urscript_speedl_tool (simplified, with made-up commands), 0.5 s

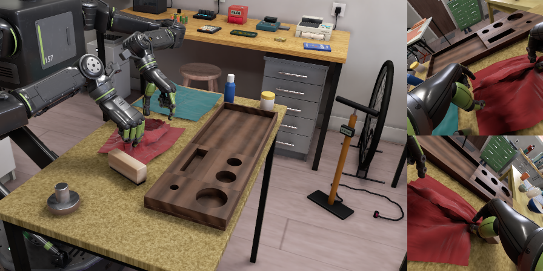R -167 536 908, 1 100 4, 94 1 -35, 0, tips 14 39 124, 16 56 124, 7 45 63, -10 43 57, -21 42 52. L -108 526 1072, -8 96 -25, -95 1 32, 41, tips 15 -9 124, 15 -85 125, 7 -44 75, -10 -40 66, -22 -39 59. Base. Camera 574, 3 48 87, 100 -5 0

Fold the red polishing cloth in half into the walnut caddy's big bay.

right: speedl(in_tool([-0.001, 0.000, -0.001, 0.00, 0.17, 0.00]), a=5)
right: rq_move(255)
right: set_thumb([0.000, 0.000, 0.000])
right: set_index([0.000, 0.000, 0.000])
right: set_middle([0.000, 0.000, 0.000])
right: set_ring([0.000, 0.000, 0.000])
right: set_little([0.000, 0.000, 0.000])
left: speedl(in_tool([0.009, -0.022, 0.008, -0.02, -0.11, 0.03]), a=5)
left: rq_move(147)
left: set_thumb([0.000, 0.000, 0.000])
left: set_index([0.000, 0.000, 0.000])
left: set_middle([0.000, 0.000, 0.000])
left: set_ring([0.000, 0.000, 0.000])
left: set_little([0.000, 0.000, 0.000])
set_base([0.000, 0.000, 0.000])
